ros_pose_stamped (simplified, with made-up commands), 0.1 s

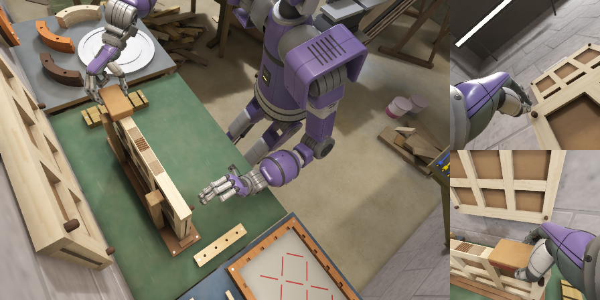R 559 -49 319, -7 53 -84, 99 14 0, 55, tips 14 13 124, 23 83 125, 6 84 125, -10 43 56. L 422 333 281, 98 17 -2, -2 0 -100, 0, tips 16 -44 124, 24 -54 125, 6 -50 125, -10 -41 60. Base. Camera 558 517 927, -33 -40 -85, -90 42 15
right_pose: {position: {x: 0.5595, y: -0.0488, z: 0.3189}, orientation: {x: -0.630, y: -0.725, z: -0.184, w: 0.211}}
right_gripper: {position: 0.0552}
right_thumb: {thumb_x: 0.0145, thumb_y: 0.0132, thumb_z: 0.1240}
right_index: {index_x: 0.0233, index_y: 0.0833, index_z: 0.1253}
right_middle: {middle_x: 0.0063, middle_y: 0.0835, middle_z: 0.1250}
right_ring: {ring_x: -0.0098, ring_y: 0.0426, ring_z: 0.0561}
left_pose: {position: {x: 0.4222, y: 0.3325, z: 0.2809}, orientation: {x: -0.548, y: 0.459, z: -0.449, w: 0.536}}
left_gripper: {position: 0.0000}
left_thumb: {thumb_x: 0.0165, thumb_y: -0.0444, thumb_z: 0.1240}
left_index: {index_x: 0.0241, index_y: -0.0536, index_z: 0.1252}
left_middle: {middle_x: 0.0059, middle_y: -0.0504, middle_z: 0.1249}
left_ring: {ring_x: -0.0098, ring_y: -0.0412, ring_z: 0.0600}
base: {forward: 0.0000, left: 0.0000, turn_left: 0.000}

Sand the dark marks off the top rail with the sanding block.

right_pose: {position: {x: 0.5500, y: 0.0025, z: 0.3142}, orientation: {x: -0.630, y: -0.725, z: -0.179, w: 0.211}}
right_gripper: {position: 0.0405}
right_thumb: {thumb_x: 0.0183, thumb_y: 0.0602, thumb_z: 0.1072}
right_index: {index_x: 0.0217, index_y: 0.0568, index_z: 0.1204}
right_middle: {middle_x: 0.0051, middle_y: 0.0579, middle_z: 0.1182}
right_ring: {ring_x: -0.0098, ring_y: 0.0426, ring_z: 0.0560}
left_pose: {position: {x: 0.4228, y: 0.3335, z: 0.2795}, orientation: {x: -0.548, y: 0.459, z: -0.449, w: 0.536}}
left_gripper: {position: 0.0006}
left_thumb: {thumb_x: 0.0162, thumb_y: -0.0472, thumb_z: 0.1222}
left_index: {index_x: 0.0234, index_y: -0.0518, index_z: 0.1245}
left_middle: {middle_x: 0.0062, middle_y: -0.0482, middle_z: 0.1243}
left_ring: {ring_x: -0.0098, ring_y: -0.0412, ring_z: 0.0599}
